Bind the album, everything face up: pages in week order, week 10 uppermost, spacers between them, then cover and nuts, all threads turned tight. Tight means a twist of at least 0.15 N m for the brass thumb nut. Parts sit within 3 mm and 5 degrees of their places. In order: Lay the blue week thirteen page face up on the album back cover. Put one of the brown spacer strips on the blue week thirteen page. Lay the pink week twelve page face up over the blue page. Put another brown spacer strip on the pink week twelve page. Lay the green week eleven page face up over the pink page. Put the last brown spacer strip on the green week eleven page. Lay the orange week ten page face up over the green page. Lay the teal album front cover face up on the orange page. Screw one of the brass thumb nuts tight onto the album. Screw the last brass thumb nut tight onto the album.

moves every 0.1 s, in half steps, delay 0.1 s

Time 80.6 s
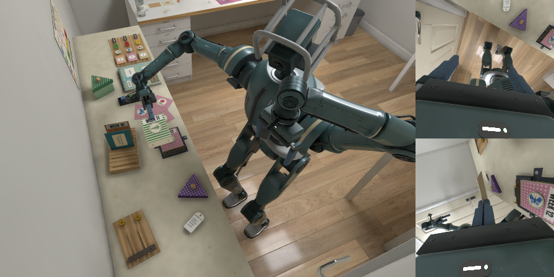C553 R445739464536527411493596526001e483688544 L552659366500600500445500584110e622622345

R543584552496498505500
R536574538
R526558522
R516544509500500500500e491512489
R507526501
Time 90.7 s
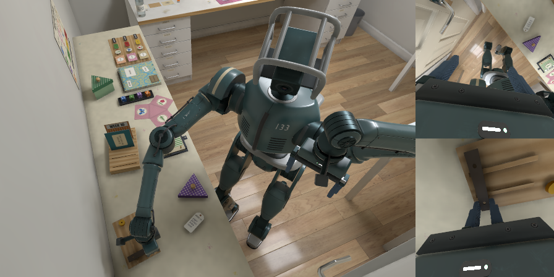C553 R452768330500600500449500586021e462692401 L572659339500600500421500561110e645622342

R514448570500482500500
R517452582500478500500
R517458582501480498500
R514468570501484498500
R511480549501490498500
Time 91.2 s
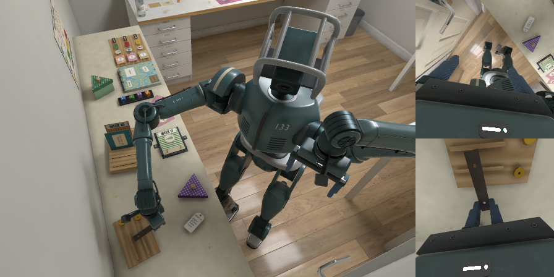C553 R455757349500600499436500577021e448683421 L572659339500600500421500561110e645622342

R505490528
hold
hold
hold
B497499495
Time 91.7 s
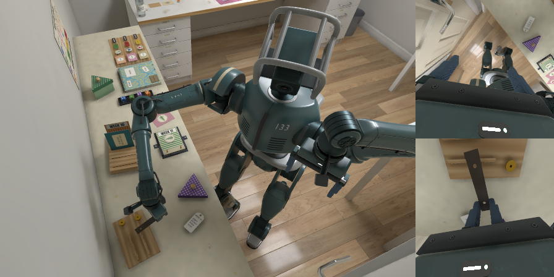C553 R456756352500600500435500576021e446682425 L572659339500600500421500561110e645622342

R502500501 B491496481
B483492464
B476489449
B472488440
B470488436
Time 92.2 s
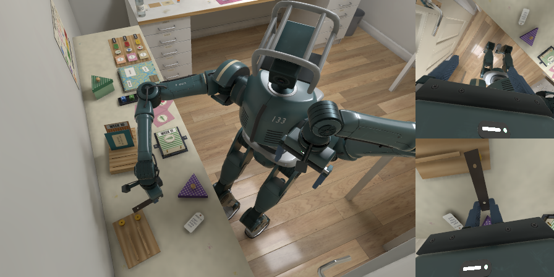C553 R449756381500600500447500585021e450682454 L562659351500600500431500572110e634622343

R501500498 B471488439
B475489447
B481492459
B489495476
hold
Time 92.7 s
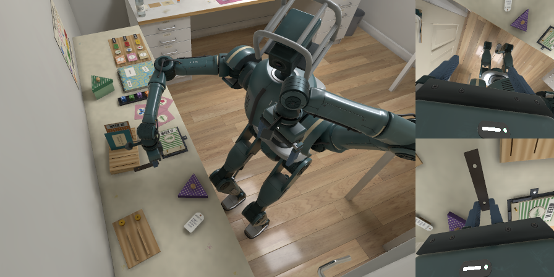C553 R447755416500600499463501593021e461682488 L552659367500600500445500583110e622622346

hold
R508504512 B500500500
R517504533
R529506556
R540510570
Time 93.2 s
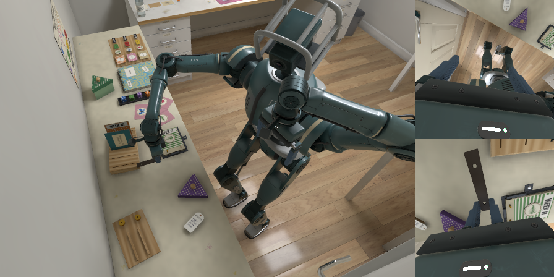C553 R451756423500600500463500593021e461682495 L552659367500600500445500584110e622622346

R550516584
R553518592
R553520592
R550520584
R541522569
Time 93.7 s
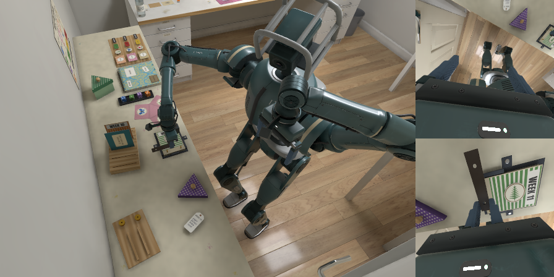C553 R466762449500600499463501593021e466683519 L552659366500600500445500584110e622622346

R532524556e521502546
R522522536e514502527
R512518520e507502511
R504512508
hold
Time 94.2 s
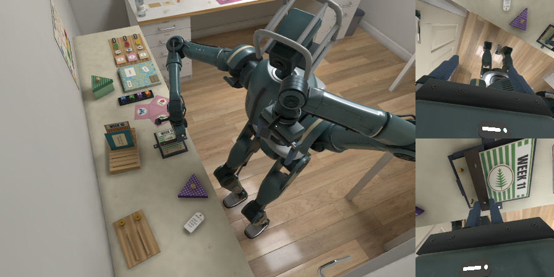C553 R470767456500600500463500593021e470684526 L552659366500600500445500584110e622622346

R500500500
hold
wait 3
R507504482
R514508465
R515510463500500503500
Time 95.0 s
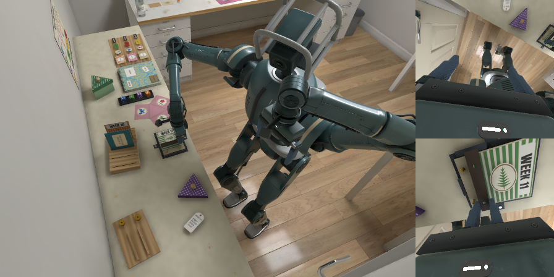C553 R472768451500600500463500593021e468684522 L552659366500600500445500584110e622622346

R513510472
R509512484
R502516494498500499500
R500512500
hold
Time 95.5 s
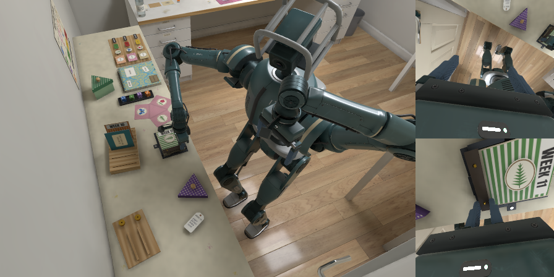C553 R474771448500600500463500593021e466687517 L552659366500600500445500584110e622622346

hold
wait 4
R500504500
R500508500501500498500
R500510500
R501508498
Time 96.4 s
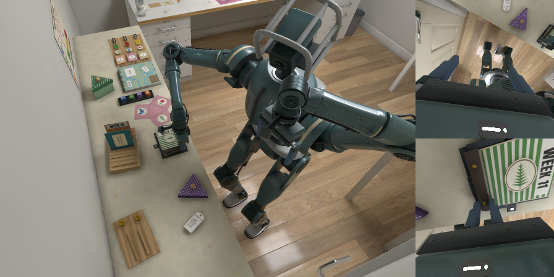C553 R473772448500600500463500593021e466687517 L552659366500600500445500584110e622622346

hold
R500502500
hold
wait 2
R500500500500500500512
hold
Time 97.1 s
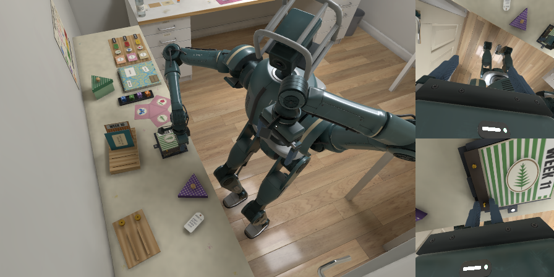C553 R474773448500600500463500593021e466688517 L552659366500600500445500584110e622622346

hold
hold
hold
hold
R500480500
R497458500
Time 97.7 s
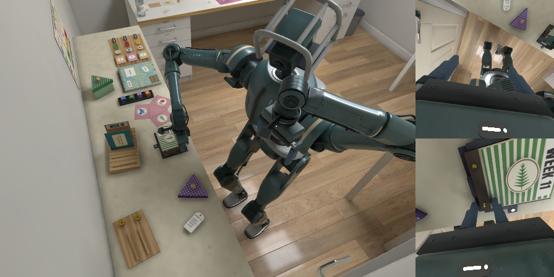C553 R474773448500600500463500593033e466687517 L552659366500600500445500584110e622622346

R485434503
R468418504
R442414506500504500500e508460522 Le500500500
R420420511500506500500e508464515
R404428511500506500500e505472510
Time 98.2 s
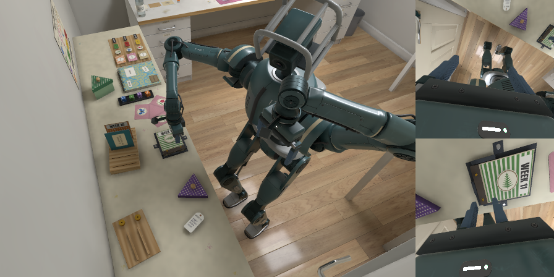C553 R461750450500600500465500594033e468678523 L552659366500600500445500584110e622622346

R397436510500506500500
R393444512502506501500
R390450512502506501500
R388456512502506501500
R385462513500508500500
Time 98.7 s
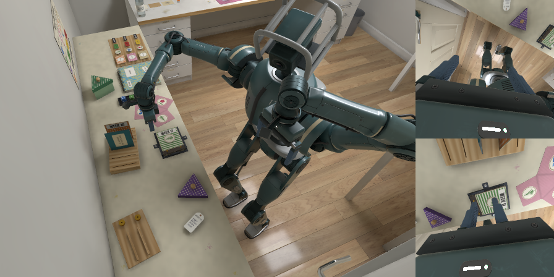C553 R435736453500600500470500595033e467674519 L552659366500600500445500584110e622622346

R386470511500508500500
R390476512
R404488511500504503500
R423498508
R446508505
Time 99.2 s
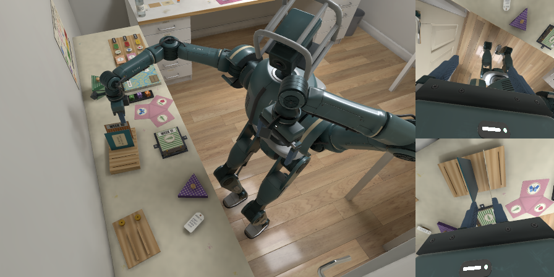C553 R406729456501600499475501597033e462673504 L552659366500600500445500584110e622622346

R468514504
R485512503
R496506499502500501500
hold
hold
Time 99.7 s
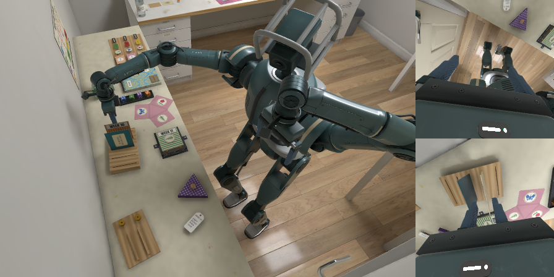C553 R400731456500600500475500597033e462674499 L552659366500600500445500584110e622622346

hold
R500514503
R500528503
R499540502500502500500
R500544500
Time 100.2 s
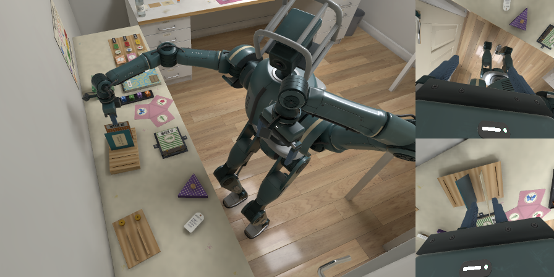C553 R400735457500600500475500597033e461677500 L552659366500600500445500584110e622622346

R500538500
R500526500
R500512500
hold
hold
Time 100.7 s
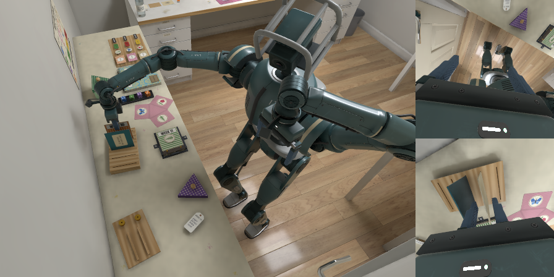C553 R400743457500600500476500597033e461679499 L552659366500600500445500584110e622622346

R500500500500500500467
hold
hold
hold
hold
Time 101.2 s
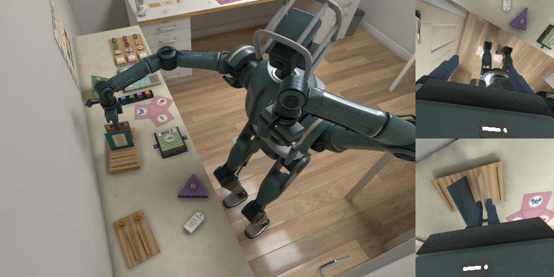C553 R400743457500600500476500597003e461679499 L552659366500600500445500584110e622622346

hold
hold
hold
R500482500
R502458501
R501432508
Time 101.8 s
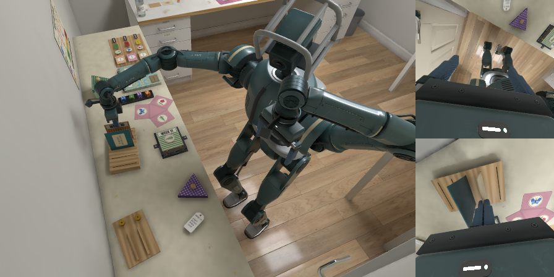C553 R400740457500600500476500597001e462677500 L552659366500600500445500584110e622622346

R502416520497500500500e506462524
R510428553485498496500e514468561
R522452589473496488500
R536480603459494484500
R552498596449494480500
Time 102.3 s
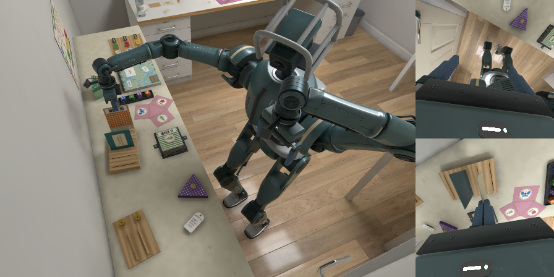C553 R405723474507598481474521594001e467673520 L552659366500600500445500584110e622622346

R572520579444494479500
R584538558444494479500
R592554531444494479500
R594564506443494481500
R594570485443494481500
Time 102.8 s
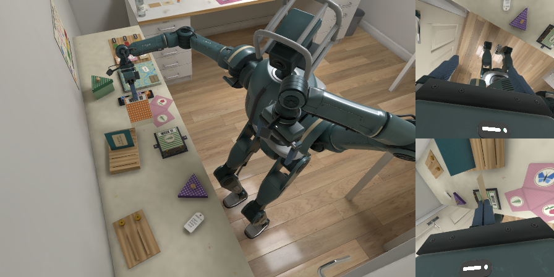C553 R425732487524575439477566572001e484681545 L552659366500600500445500584110e622622346

R588572470443496481500
R582572459447498482500
R574568455452498483500
R562558458465498489500
R547550463478500495500
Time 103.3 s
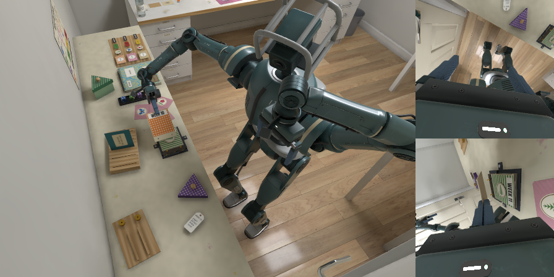C553 R448751478536533413489594531001e485688545 L552659366500600500445500584110e622622346

R530536470488500498500
R517524480
R508512491
hold
hold
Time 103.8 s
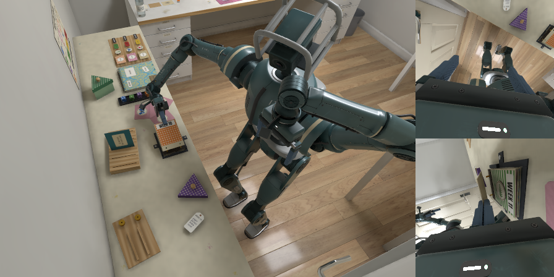C553 R454758472536526410490596524001e483692543 L552659366500600500445500584110e622622346

R500500500
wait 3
R501510498498500499500e492500491
R503518497
R503520497
R501522498498500499500
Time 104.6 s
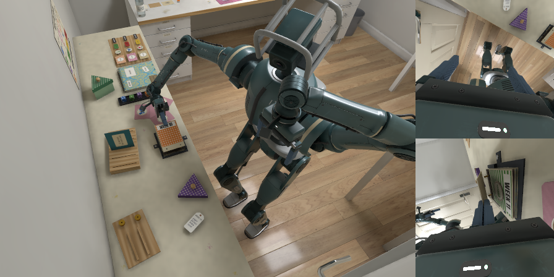C553 R454761472536526410490597524001e482693541 L552659366500600500445500584110e622622346

R500522500497502497500
R499520502494500498500
R499512502496500499500
hold
hold
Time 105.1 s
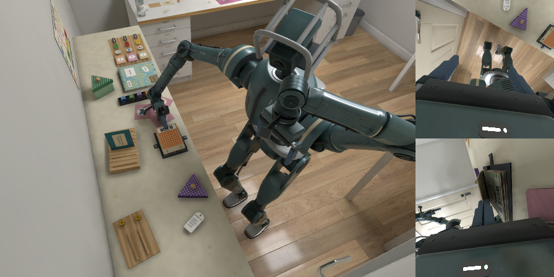C553 R454765472536522409492598520001e480696539 L552659366500600500445500584110e622622346

hold
R500500500500500500540
R500500500500500500540
R500500500500500500539
hold
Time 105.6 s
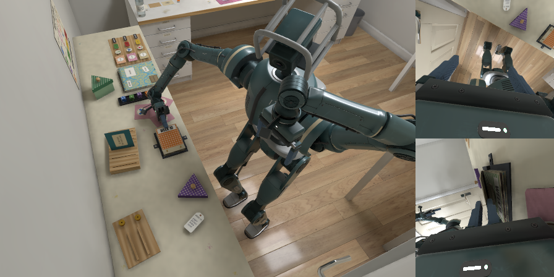C553 R454765472536522409492598520026e481696539 L552659366500600500445500584110e622622346

hold
hold
hold
hold
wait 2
R492492519
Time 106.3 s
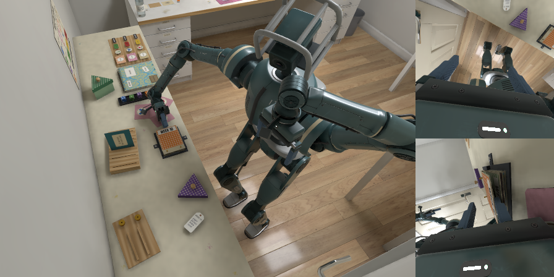C553 R454765472536522409492598520042e481696539 L552659366500600500445500584110e622622346

R483480535
R476456532504500501500
R468434513513500503490
R455426483536500510500
R440428460561500518500
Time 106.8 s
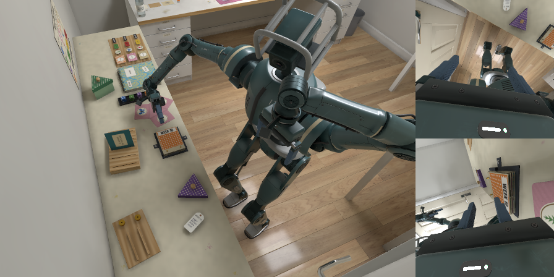C553 R446752476535535413489594534034e483688544 L552659366500600500445500584110e622622346

R429432451574502524500
R419436450577506526500
R410442448579508527500
R403444447579508527500e425456397 Le502500501
R400452445576508528500
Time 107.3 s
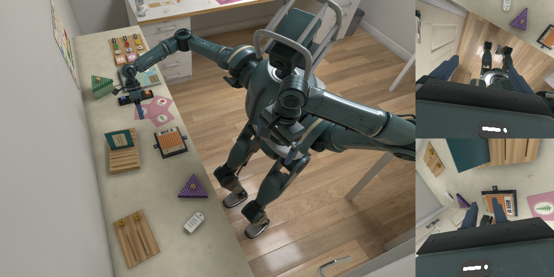C553 R423735461517590459474544586032e472678531 L552659366500600500445500584110e622622346

R404460443572508527500
R421478439553506518500
R441496440532504511500
R465518458518502507500
R482526475
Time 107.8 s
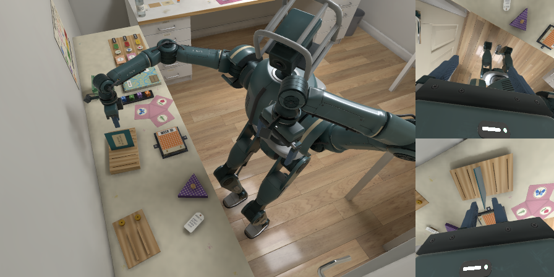C553 R404729446500600499475501597032e461671495 L552659366500600500445500584110e622622346

R493520489
hold
hold
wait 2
R500502500
R500504500
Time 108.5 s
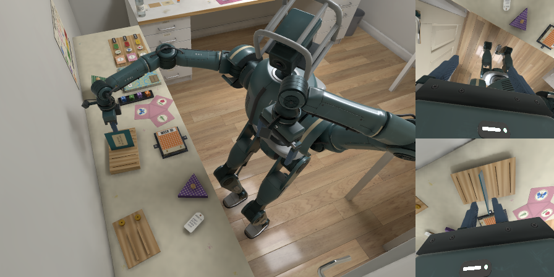C553 R404732444500600500475500597032e461672493 L552659366500600500445500584110e622622346

R499514502
R499524502501500498500
R499536502
R498542499
R499536502
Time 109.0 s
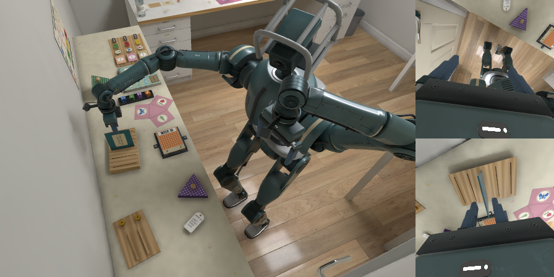C553 R403738445501600501475500597032e461676492 L552659366500600500445500584110e622622346

R500524500
R500512500
hold
hold
R500500500500502500468
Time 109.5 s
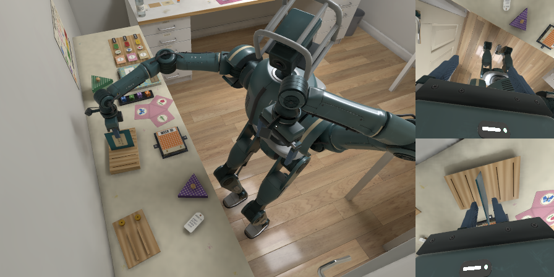C553 R403742445500600501475500597032e461677491 L552659366500600500445500584110e622622346

hold
hold
hold
hold
hold
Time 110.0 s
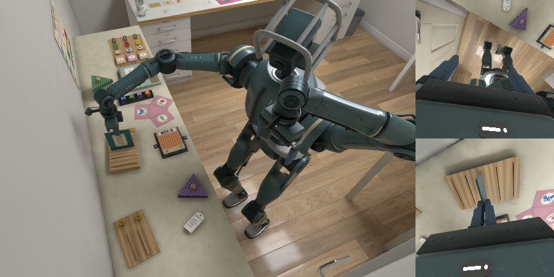C553 R403742445500600501476500597002e461677491 L552659366500600500445500584110e622622346

hold
R500500500
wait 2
R500480500
R502458501
R505430504
R512414510496498499500
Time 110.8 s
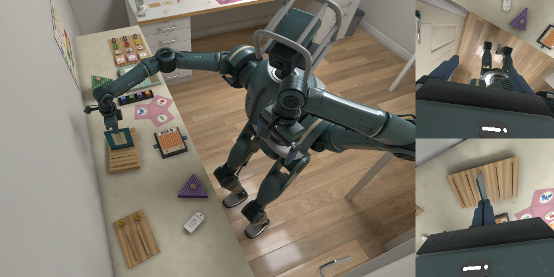C553 R404736445500600501476500597002e461673493 L552659366500600500445500584110e622622346

R542424530480498493500
R577452552463496485500e526488640
R595488562447494479500
R597520558440492475500
R594542553435492474500
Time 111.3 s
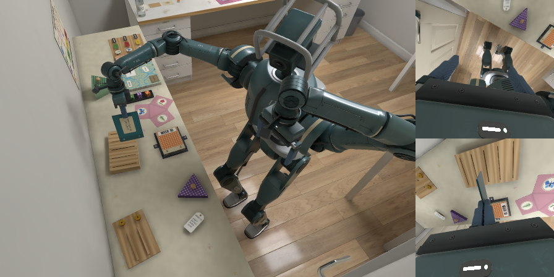C553 R420724456512595470474532591002e471674527 L552659366500600500445500584110e622622346

R589554546433494474500
R583566544433494477500
R576574540434494479500
R567578536436496480500
R556578529440498481500
